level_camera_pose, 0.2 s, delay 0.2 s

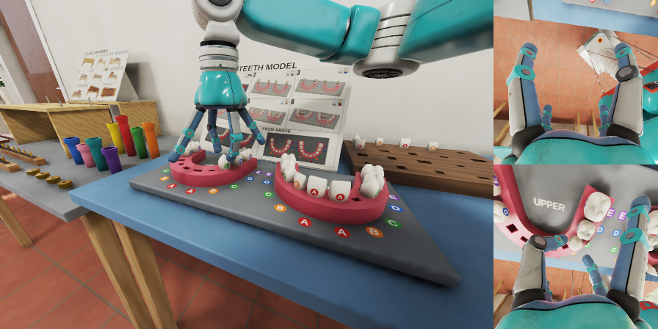R -42 95 289, 0 100 0, 56 0 -83, 36, tips 0 -25 123, 89 0 115, 0 24 124, -87 0 116. L -229 -116 139, 0 100 0, 88 0 48, 126, tips 0 73 123, 73 0 123, 0 -73 123, -73 0 123. Base. Head -29 23. Camera 974, 0 39 92, 100 0 0
R489524322500600500556500417036t500500500i500500500m500500500r500500500 L443471285500600500588500548126t500500500i500500500m500500500r500500500 B500500500 E500500

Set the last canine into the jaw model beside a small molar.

R499520323500600500546500411040t500498500i507500494m500503500r491500493
